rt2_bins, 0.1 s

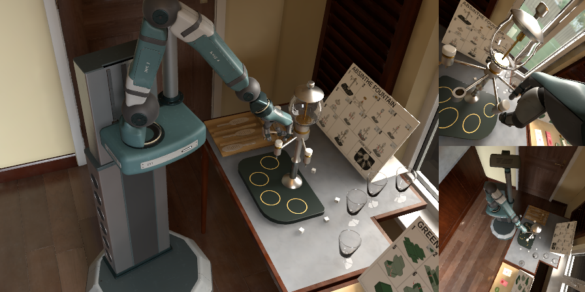R 279 379 316, -1 1 -100, 54 84 0, 21, tips 15 22 124, 15 72 125, 6 44 74. Base. Camera 1185 -515 1415, -60 43 -67, 56 83 4

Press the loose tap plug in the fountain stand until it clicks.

0 126 125 128 128 128 128 200 128 128 128 128 128 128 128 128 128 128 128 128
